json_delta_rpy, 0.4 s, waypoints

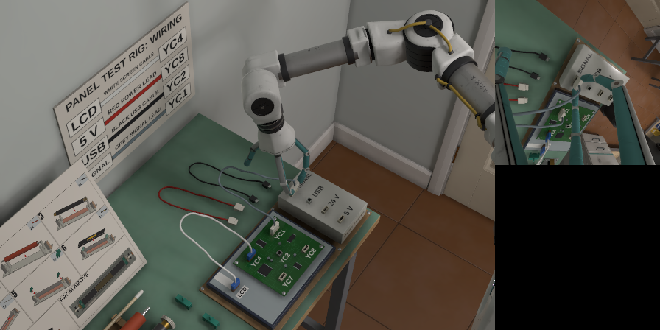R 525 -247 82, -27 -9 -96, -96 14 25, 98, tips 0 -132 181, 17 5 202, -17 3 202. Base. Camera 142 731 1437, 29 -56 -78, -89 -46 0

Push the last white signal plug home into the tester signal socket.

{"arm": {"position": {"x": 1.0, "y": 3.8, "z": -0.4}, "rotation": {"roll": 0.8, "pitch": -0.1, "yaw": 0.0}, "grip": 0.47, "thumb": {"thumb_x": 0.0, "thumb_y": 0.5, "thumb_z": -0.4}, "index": {"index_x": -20.0, "index_y": -3.5, "index_z": -6.0}, "middle": {"middle_x": 20.9, "middle_y": -1.1, "middle_z": -5.7}}, "base": {"forward": -0.1, "left": 0.0, "turn_left": 0.0}}
